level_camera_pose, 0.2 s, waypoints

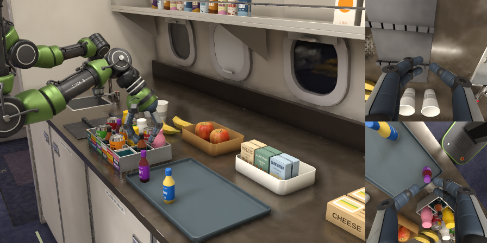R -122 431 1110, 0 100 0, -100 0 9, 26, tips 0 -22 145, 12 21 147, -12 21 147. L -388 452 1712, 0 100 0, -52 0 85, 12, tips 0 15 145, 12 -14 147, -12 -14 146. Base. Camera 579, 0 32 95, 100 1 0
R469608528500600500400500509026t500500500i500500500m500500500 L403613678500600500448500585012t500500500i500500500m500500500 B500500500

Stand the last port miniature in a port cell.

R469608528500600500400500509025t500501500i500499500m500499500
